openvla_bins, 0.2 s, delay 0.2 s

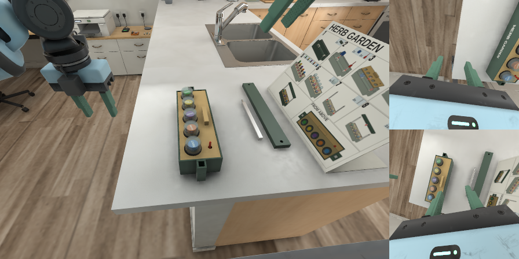R 158 -205 313, -27 31 91, 84 -38 38, 52. L -233 -46 413, 1 68 74, 100 -1 -1, 52. Base. Head -6 47. Camera 1341, 0 -68 -73

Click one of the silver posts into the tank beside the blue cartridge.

128 128 128 128 128 128 120 128 128 128 128 128 128 120 128 114 128 128 128
